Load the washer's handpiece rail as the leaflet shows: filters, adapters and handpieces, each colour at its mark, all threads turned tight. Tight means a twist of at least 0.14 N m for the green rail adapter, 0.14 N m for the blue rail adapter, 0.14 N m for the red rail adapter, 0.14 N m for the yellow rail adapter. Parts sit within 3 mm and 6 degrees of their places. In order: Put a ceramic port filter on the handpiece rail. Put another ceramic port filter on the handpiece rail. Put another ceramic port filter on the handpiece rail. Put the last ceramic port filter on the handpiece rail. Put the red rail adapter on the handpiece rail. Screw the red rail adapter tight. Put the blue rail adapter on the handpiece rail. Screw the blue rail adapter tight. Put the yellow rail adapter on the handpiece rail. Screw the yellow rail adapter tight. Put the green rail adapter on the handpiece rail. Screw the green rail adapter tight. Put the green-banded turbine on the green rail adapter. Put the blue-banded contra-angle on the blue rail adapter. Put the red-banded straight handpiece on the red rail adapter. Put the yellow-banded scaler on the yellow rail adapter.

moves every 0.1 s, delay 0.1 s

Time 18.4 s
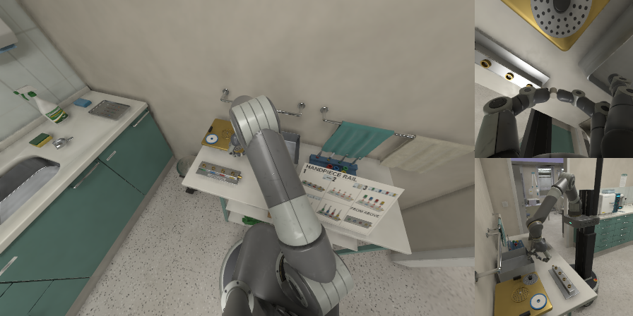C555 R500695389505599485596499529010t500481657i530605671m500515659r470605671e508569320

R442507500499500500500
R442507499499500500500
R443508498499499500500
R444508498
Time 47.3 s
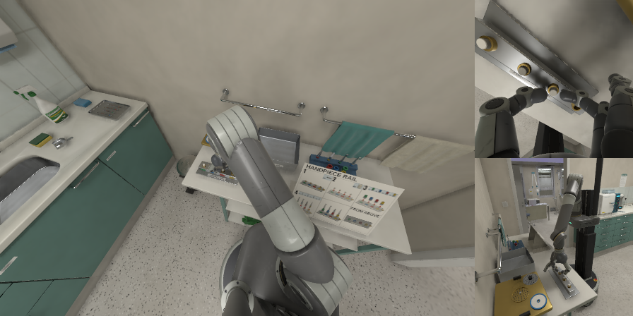C555 R478713373500600500595500532021t500476657i530608670m500521660r470608670e497568313

R507479500i500513491r500513491
R520475501500502500500i500508493r500508493
R534477502500505500500i500504496r500504496
R545478505500507500500i500502498r500502498
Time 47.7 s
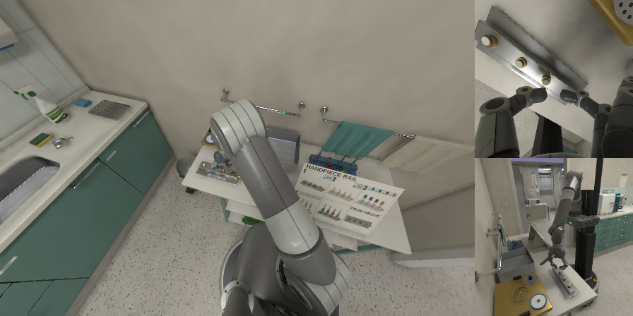C555 R487703374500600500596500529022t500476657i530620661m500521660r470620661e503560310

R552479507500507500500i500505496r500505496
R555480507500508500500
R556483507499509500500
R556485507499510499500i500501499r500501499
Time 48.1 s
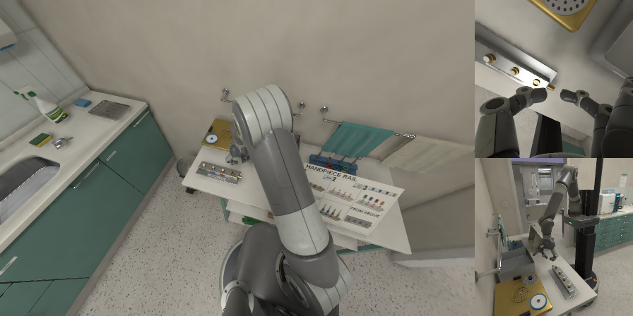C555 R510695377500600500599500517022t500476657i530625657m500521660r470625657e515553310

R557487507499511499500
R557488507500511500500
R558490507500511500500
R558492506500511500500
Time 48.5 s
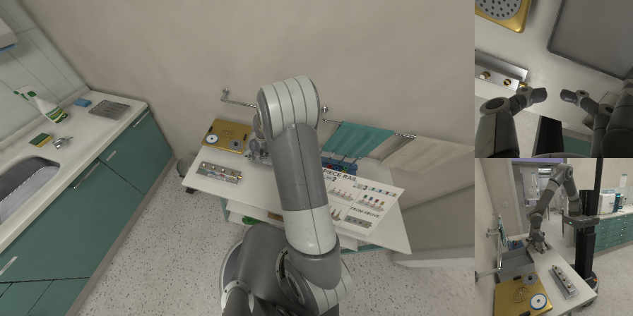C555 R535690380500600500600500500022t500476657i530624657m500521660r470624657e526550311

R558493506500511499500
R558495505500512499500
R557497504500512500500
R559500503500511500500
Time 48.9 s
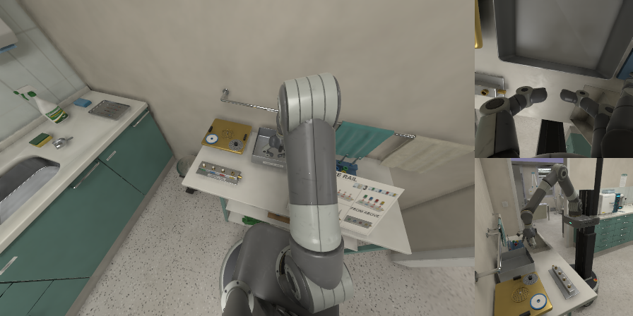C555 R558687382500600500599500484022t500476657i530624657m500521660r470624657e534550313

R559502501500511500500
R558505499500511500500
R557507498500511499500
R557511495500510499500
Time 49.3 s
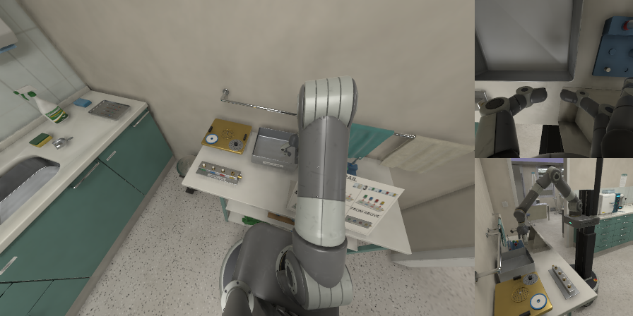C555 R587689382500600500594500466022t500476657i530624657m500521660r470624657e548555319

R555515493500510500500
R554520490501509500500
R551524488501508499500
R545529485501508499500
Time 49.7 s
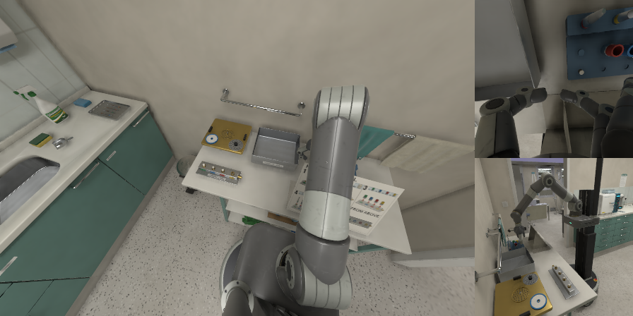C555 R610698378500600500588500453022t500476657i530624657m500521660r470624657e561562324

R538533485501507500500
R528534487500504500500
R518532490500502499500
R509527494
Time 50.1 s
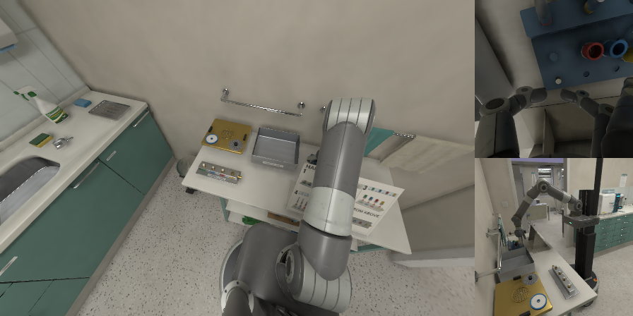C555 R623713372500600499585500447022t500476657i530625657m500521660r470624657e571572328

R504520497
R501511499
R500503500
hold
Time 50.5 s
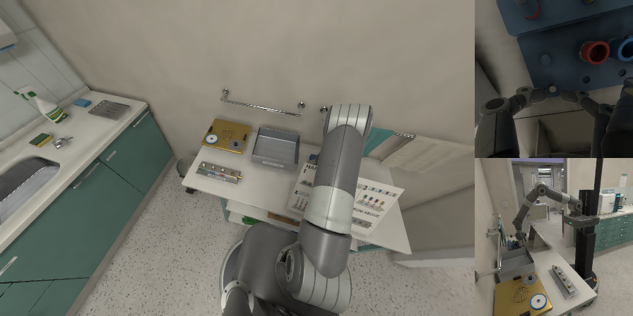C555 R625718371500600500585499447022t500476657i530625657m500521660r470624657e574576329

hold
R499505501
R499510501501500501500
R499511500
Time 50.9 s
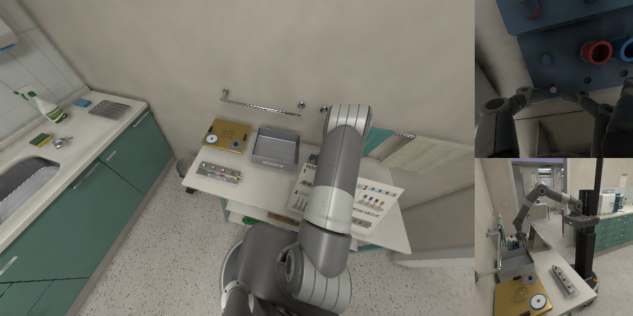C555 R624720372500600500585500447022t500476657i530625657m500521660r470624657e575577330

R501509500
R500506500
R500504500
R500502500
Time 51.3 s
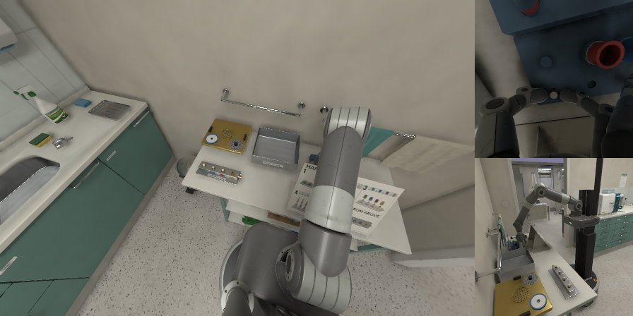C555 R624723372500600501585501447021t500476657i530625657m500521660r470624657e575579330

R500501500
Rm500501501
hold
Rt500504501m500497501
R500501499t500505501m500496501
Rt500505500
